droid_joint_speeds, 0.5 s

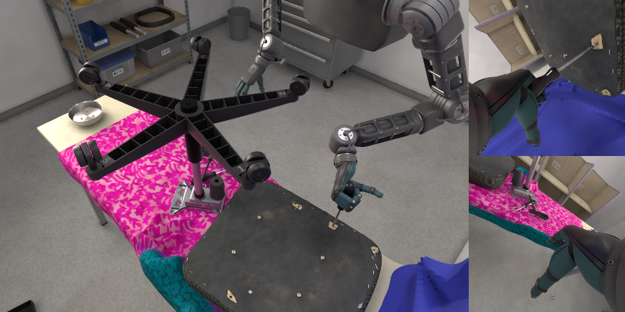R joints -66 56 -13 134 -37 -42 83, 162 -281 136, 0 0 -100, 100 0 0, 96, tips 15 -12 123, 21 106 124, 4 106 125, -13 107 122. L joints -31 21 -14 120 -63 -73 -1, 326 418 227, -1 97 -22, -98 4 21, 25, tips -23 5 113, 20 -36 71, 5 -34 71, -9 -28 65. Torso joints 537. Base. Camera 940 666 1023, -41 -57 -71, -81 59 0

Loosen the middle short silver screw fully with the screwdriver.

[0.01, -0.01, -0.01, 0.00, 0.00, 0.00, 0.00, 0.00, 0.000, 0.000, 0.000, 0.000, 0.000, 0.000, 0.000, 0.000, 0.000, 0.000, 0.000, 0.000, 0.22, -0.33, 0.04, -0.16, -0.17, -0.44, -0.02, 0.74, 0.000, 0.000, 0.000, 0.000, 0.000, 0.000, 0.000, 0.000, 0.000, 0.000, 0.000, 0.000, 0.000, 0.000, 0.000, 0.000]
